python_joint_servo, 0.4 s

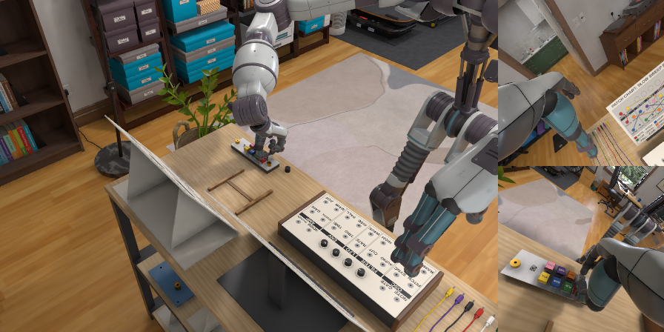R joints 85 43 -94 93 97 -95 -134, 578 -226 34, 10 1 -100, -99 -8 -10, 4, tips 24 41 133, 27 73 136, 9 56 78. L joints 99 64 -60 88 73 -80 20, 771 487 483, 0 0 -100, -100 0 0, 119, tips 22 14 152, 30 -130 154, 6 -130 154. Torso joints 534. Base. Camera 1186 668 936, -38 -65 -66, -86 52 -1
right.servo_j([1.489, 0.746, -1.645, 1.615, 1.700, -1.664, -2.343])
right.gripper.move(0.004)
right.move_thumb(0.024, 0.041, 0.133)
right.move_index(0.027, 0.073, 0.136)
right.move_middle(0.009, 0.056, 0.078)
left.servo_j([1.723, 1.117, -1.039, 1.533, 1.271, -1.403, 0.355])
left.gripper.move(0.119)
left.move_thumb(0.022, 0.014, 0.152)
left.move_index(0.030, -0.130, 0.154)
left.move_middle(0.006, -0.130, 0.154)
torso.move(0.534)
base.move(0.000, 0.000, 0.000)

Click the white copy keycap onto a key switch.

right.servo_j([1.489, 0.745, -1.645, 1.613, 1.701, -1.664, -2.344])
right.gripper.move(0.007)
right.move_thumb(0.024, 0.039, 0.133)
right.move_index(0.027, 0.076, 0.136)
